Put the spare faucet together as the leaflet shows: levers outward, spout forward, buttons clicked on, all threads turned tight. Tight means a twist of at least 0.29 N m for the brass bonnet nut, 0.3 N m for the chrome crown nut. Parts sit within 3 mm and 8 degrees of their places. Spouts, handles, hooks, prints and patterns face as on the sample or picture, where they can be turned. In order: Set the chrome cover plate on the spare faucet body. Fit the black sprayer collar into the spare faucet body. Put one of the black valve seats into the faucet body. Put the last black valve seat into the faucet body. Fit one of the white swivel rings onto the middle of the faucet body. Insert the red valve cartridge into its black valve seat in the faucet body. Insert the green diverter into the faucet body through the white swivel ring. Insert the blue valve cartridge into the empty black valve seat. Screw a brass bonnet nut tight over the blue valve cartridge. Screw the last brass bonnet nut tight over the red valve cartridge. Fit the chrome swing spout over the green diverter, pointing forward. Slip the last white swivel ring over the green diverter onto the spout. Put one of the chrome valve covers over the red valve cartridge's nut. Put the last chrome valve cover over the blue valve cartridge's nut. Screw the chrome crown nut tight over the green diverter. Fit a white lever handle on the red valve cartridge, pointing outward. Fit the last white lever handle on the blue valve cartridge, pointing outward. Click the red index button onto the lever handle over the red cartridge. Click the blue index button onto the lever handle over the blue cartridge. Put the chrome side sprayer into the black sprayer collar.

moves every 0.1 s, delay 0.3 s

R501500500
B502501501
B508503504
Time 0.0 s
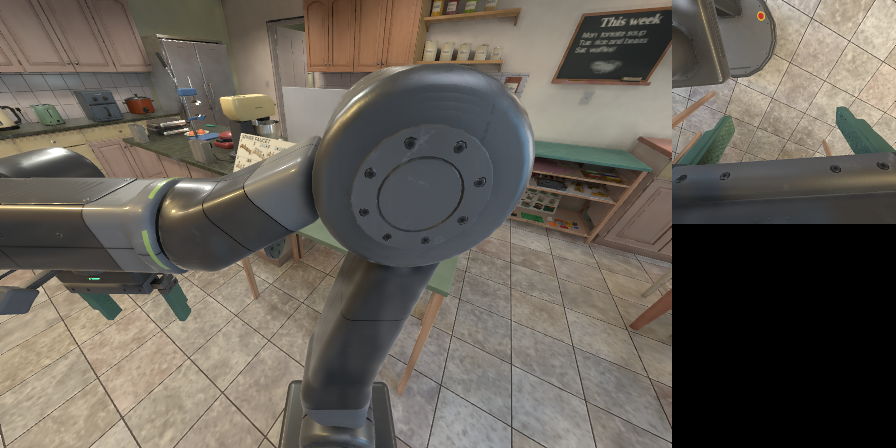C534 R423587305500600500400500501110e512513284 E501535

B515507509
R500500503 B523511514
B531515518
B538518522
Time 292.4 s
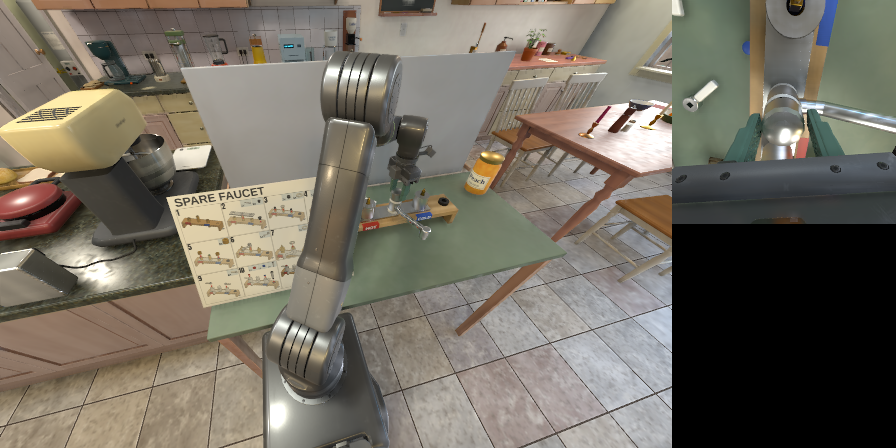C546 R557628408499600500542500409042e511527340 E486546

R499499498500545500500
R499499498499552500500
R499499498499552500500
R499499498500552500500
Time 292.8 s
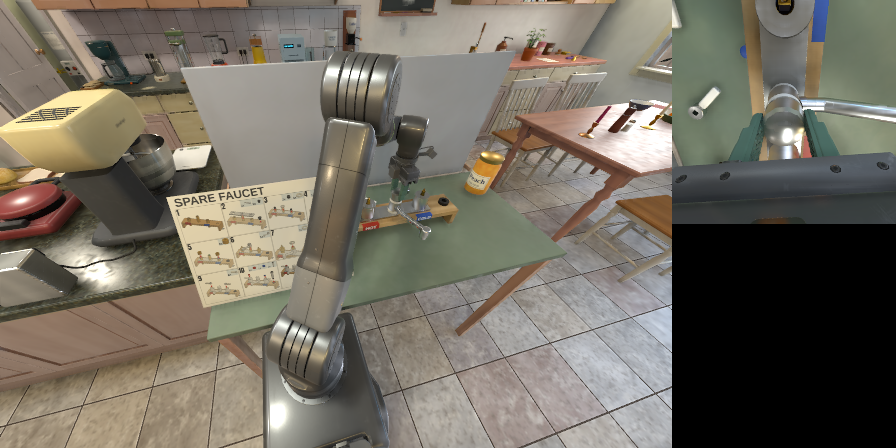C546 R557628408499600500533500405042e511527339 E486546

R499499498500552500500
R499499499499553501500
R499499499500553501500
R499499499500552501500
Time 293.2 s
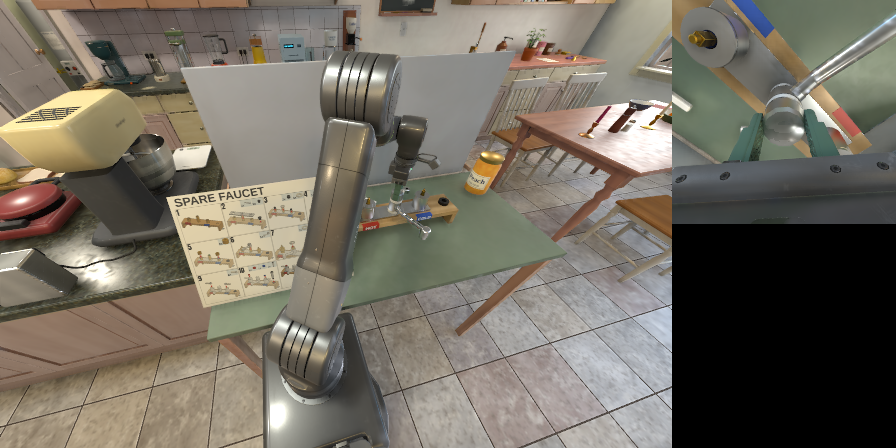C546 R557628408500600500459500409042e511526339 E486546

R499499499500552501500
R499499499500553501500
R499499499500553501500
R499499499500552501500
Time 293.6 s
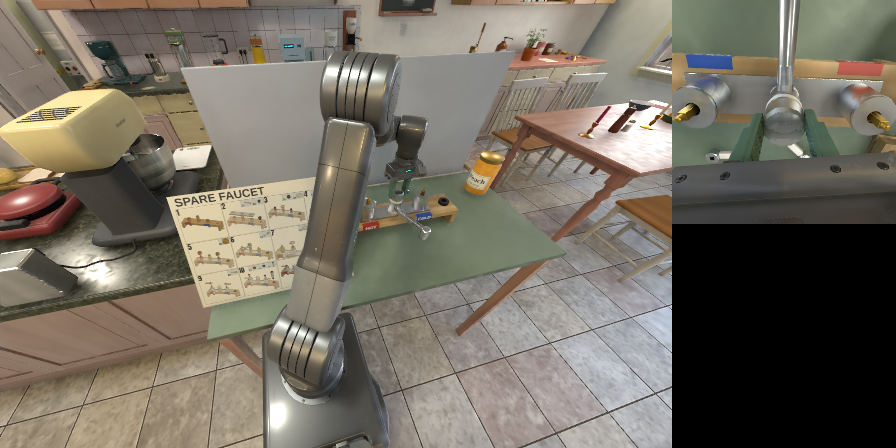C546 R557628408500600500404500472042e511527339 E486546

R500499499500552501500
R500499499501553501500
R500499499501553501500
R500499499501552501500
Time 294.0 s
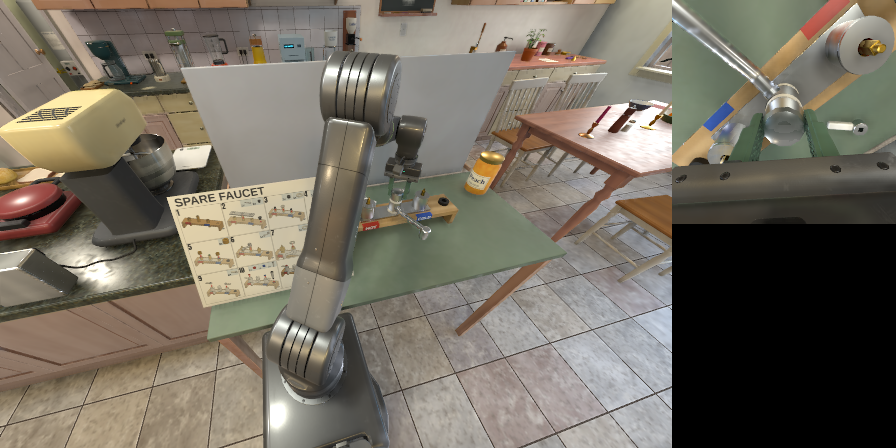C546 R556628408500600500412500548042e511527340 E486546

R500499499501552501500
R500499499501552500500
R500499499501553500500
R500499498501553500500
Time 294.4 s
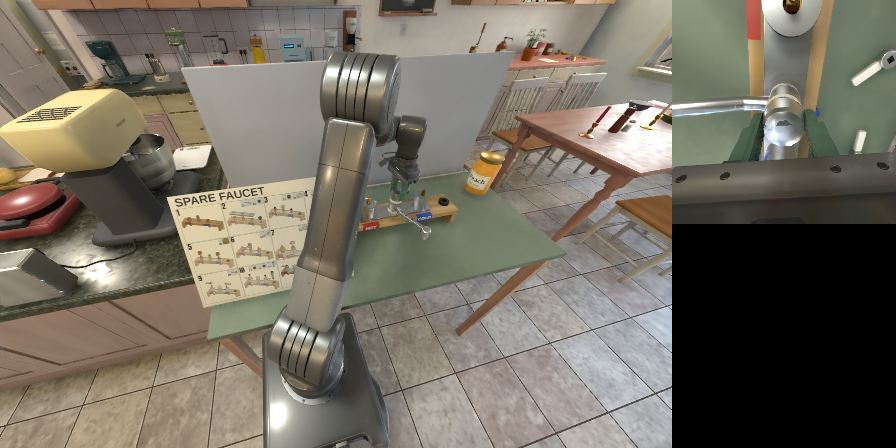C546 R557628408500600500471500596042e511527340 E486546

R500499498501552500500
R500499498501552500500
R500499498501553500500
R500499498501553500500
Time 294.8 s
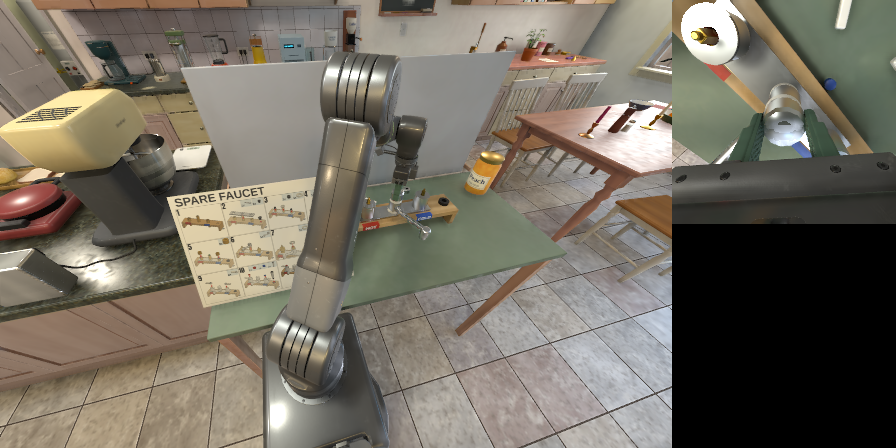C546 R556628408500600500546500589042e511527340 E486546

R500499498500548500500
R500499498500538500500
R500499498500526500500
R500499498500513500500
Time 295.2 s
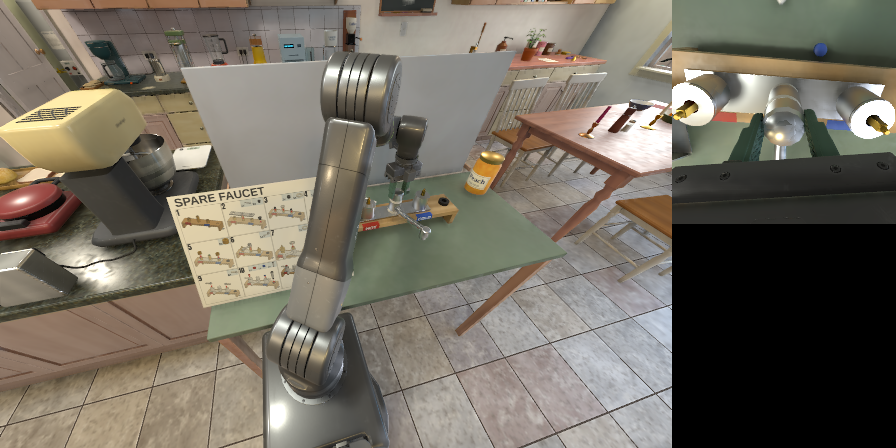C546 R557628408500600500595500531042e511527340 E486546

hold
hold
R499499499500500500500
hold
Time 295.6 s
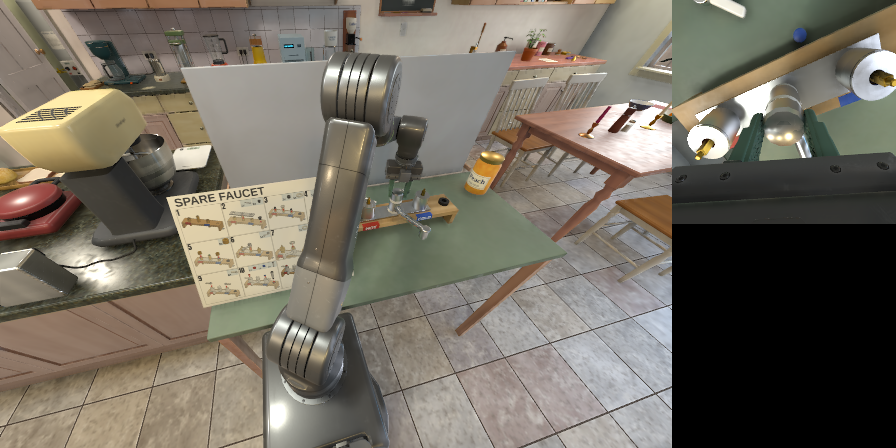C546 R557628408500600500600500491042e511527340 E486546

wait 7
R499499499500500500510
hold
hold
hold
hold
hold
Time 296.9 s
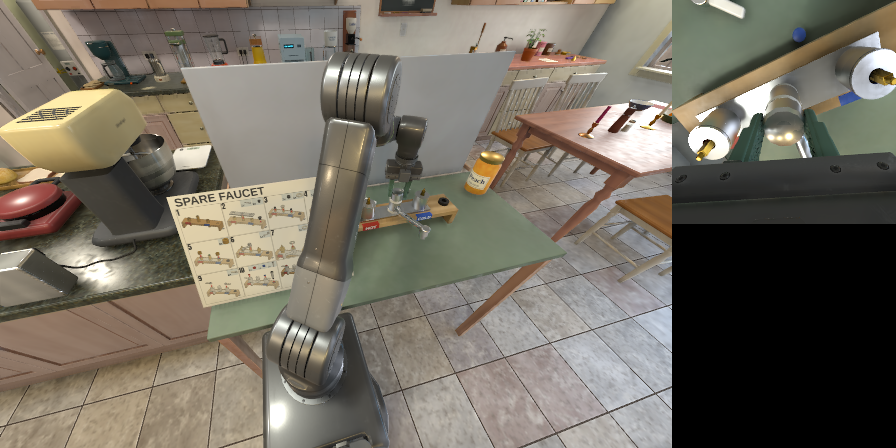C546 R556628409500600500600500490042e511527340 E486546

R499499498500490500500
R499499498501470500500
R500499498501454499500
R500499498500448499500
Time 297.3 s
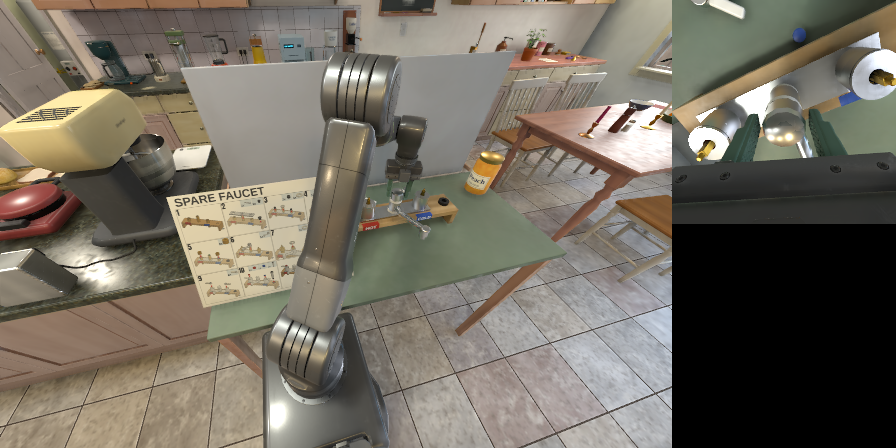C546 R556628409500600500600500490052e511527340 E486546

R499499499500448500500
R499499499500448500500
R499499498500448500500
R499499498500447500500
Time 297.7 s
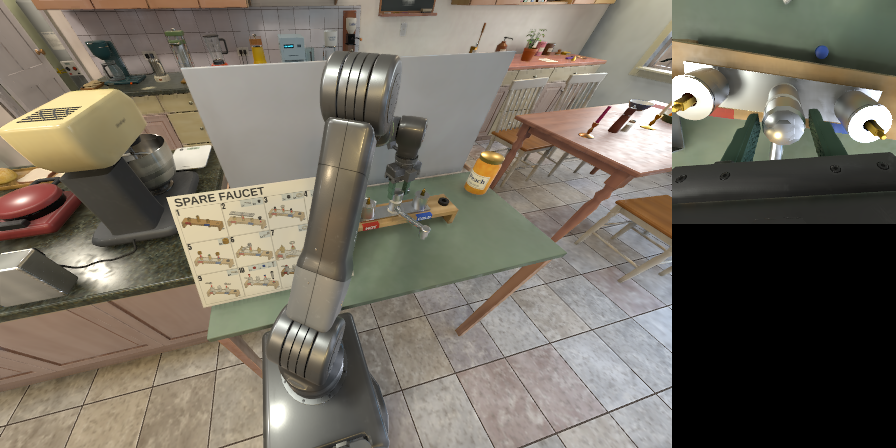C546 R557628408500600500584500555052e511527340 E486546

R499499499500447500500
R499499499500448500500
R499499499500448500500
R499499499501448500500
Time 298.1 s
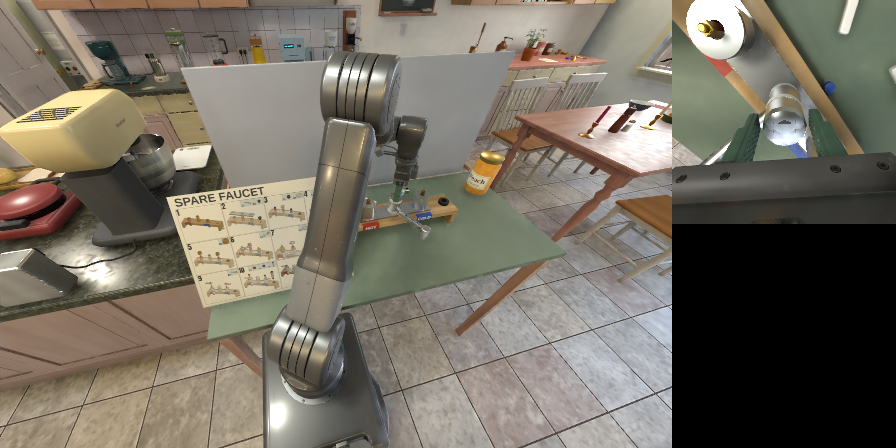C546 R556628408500600500531500595052e511527340 E486546

R500499499501448500500
R500499498500448499500
R499500499500448499500
R498499499500447500500
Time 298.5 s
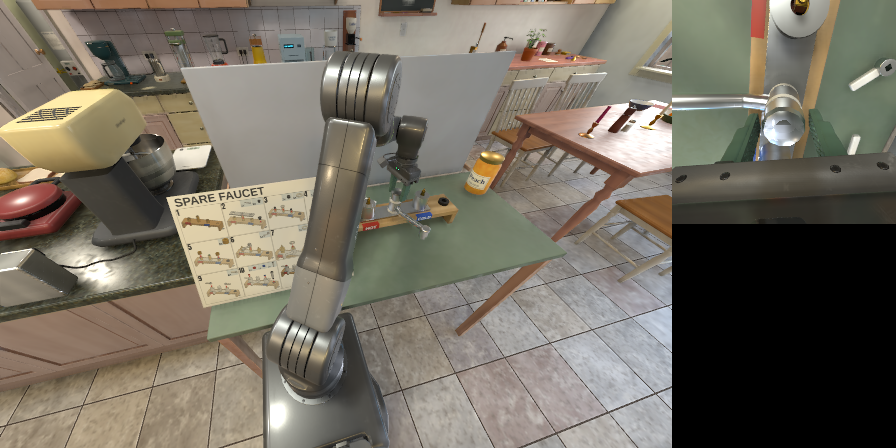C546 R556628408499600501447499585052e511527340 E486546

R499499499500447500500
R500499498500448500500
R500499498500448500500
R499499499500448500500
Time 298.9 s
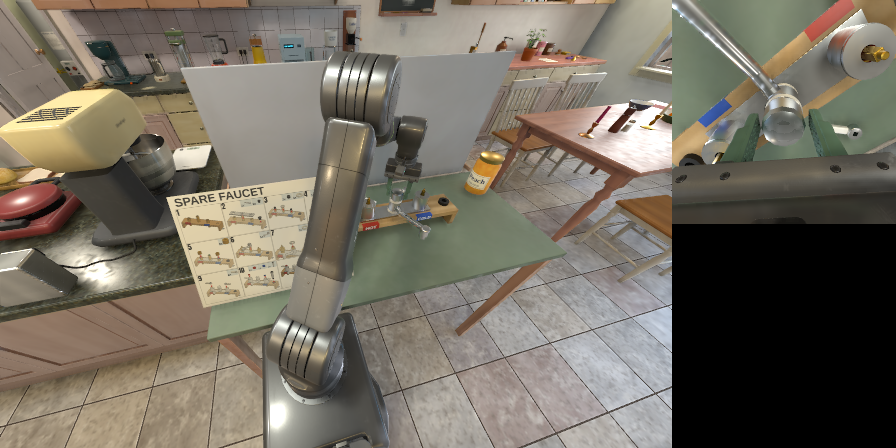C546 R556628408499600500403499523052e511527340 E486546

R499499499501448499500
R499499499501448499500
R499499498500447500500
R499499499500447500500
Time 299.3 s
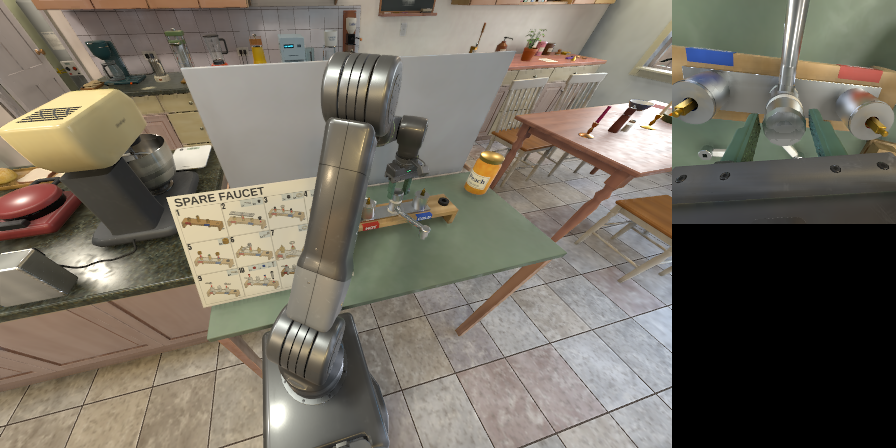C546 R556629408499600500414499449052e511527340 E486546

R499499499500448500500
R499499498500448499500
R499499498500453499500
R499499499501463500500
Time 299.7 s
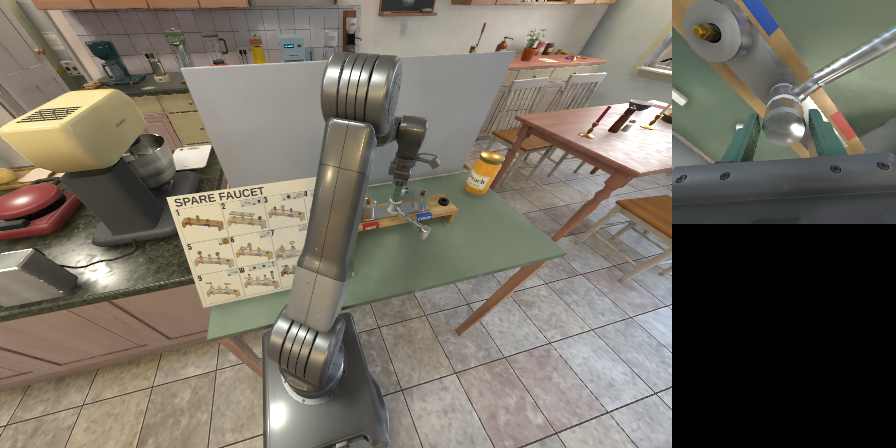C546 R556629408499600500475500403052e511527340 E486546

R500499499501475500500
R500499499500489500500
hold
R499499499500500500500
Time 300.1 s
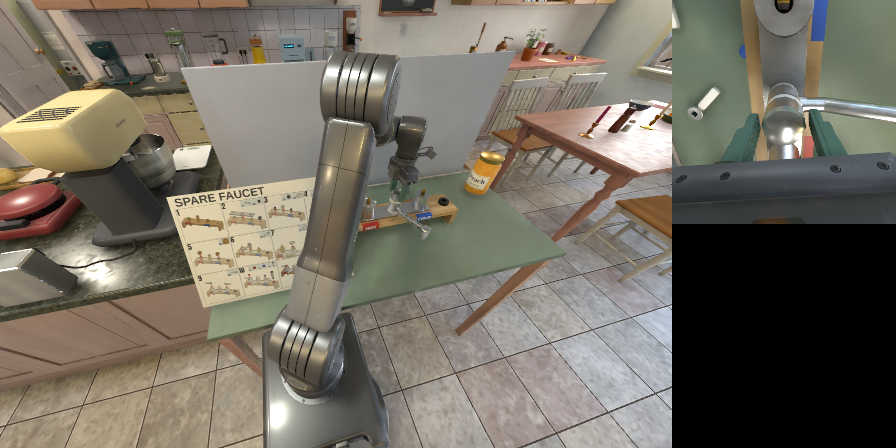C546 R556629408500600500536500407052e511527340 E486546

hold
hold
R499499499500500500460
R499499499500500500460
R499499499500500500460
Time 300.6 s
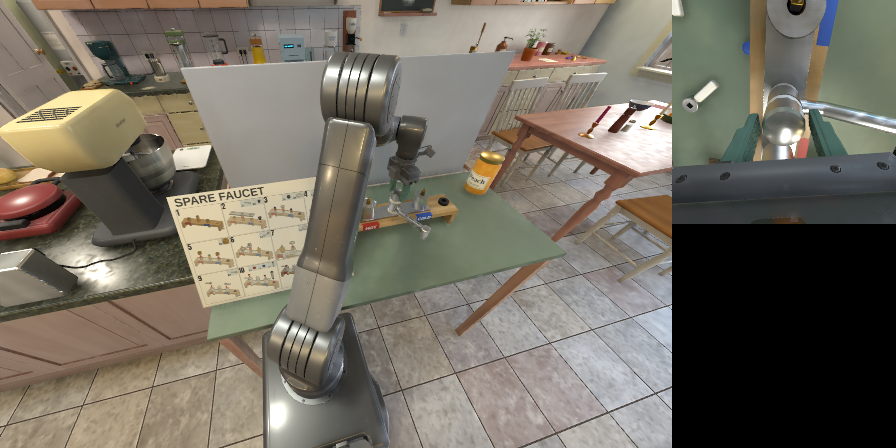C546 R557628408500600500541500409052e511527340 E486546

hold
R499499498500500500490
R499499498500500500490
R499499498500510500490
R499499498500530500500
R499499498500546500500
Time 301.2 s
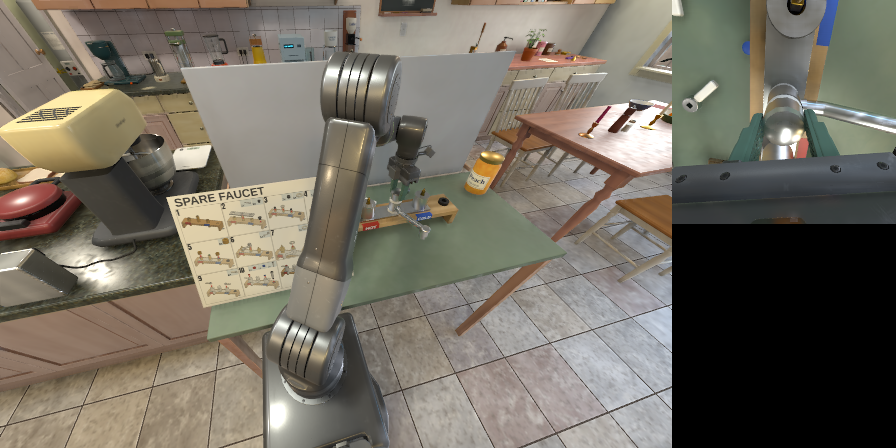C546 R556628408500600500542500409042e511527340 E486546

R499499499500552500500
R499499499500552500500
R499499499500552500500
R499499499500553500500
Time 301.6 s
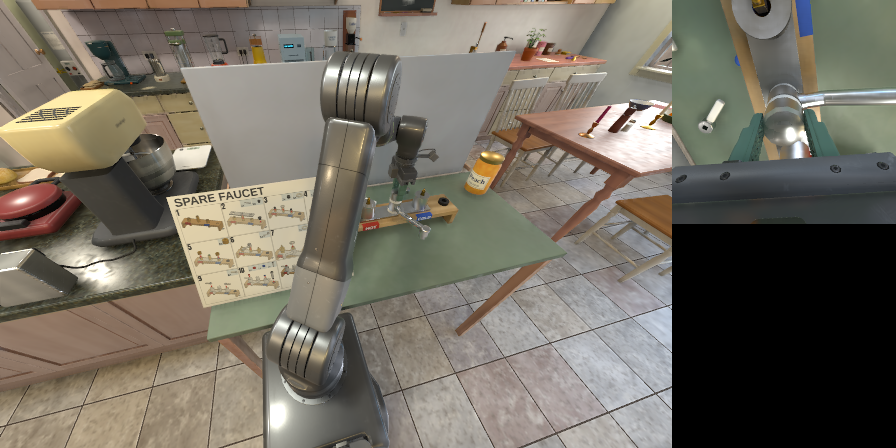C546 R556628408500600500504500400042e511527340 E486546

R499499499500553500500
R499499499500552500500
R499499499500552500500
R499499499500552500500
